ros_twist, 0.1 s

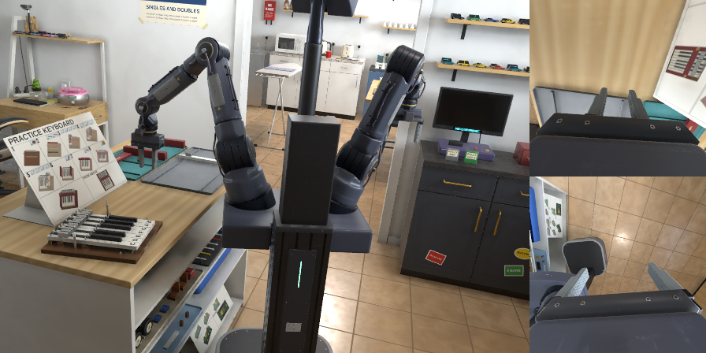R 287 -426 1108, 0 0 -100, 0 -100 0, 110. L 269 522 955, -1 1 -100, 27 96 0, 38. Base. Camera -1342 222 1544, 93 -8 -35, -6 -100 8

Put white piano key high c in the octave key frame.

right_twist: {linear: {x: 0.000, y: 0.000, z: 0.000}, angular: {x: 0.00, y: 0.00, z: 0.00}}
right_gripper: {position: 0.110}
left_twist: {linear: {x: 0.247, y: -0.110, z: -0.003}, angular: {x: -0.04, y: -0.01, z: -0.12}}
left_gripper: {position: 0.038}
cmd_vel: {linear: {x: 0.000, y: 0.000}, angular: {z: 0.00}}
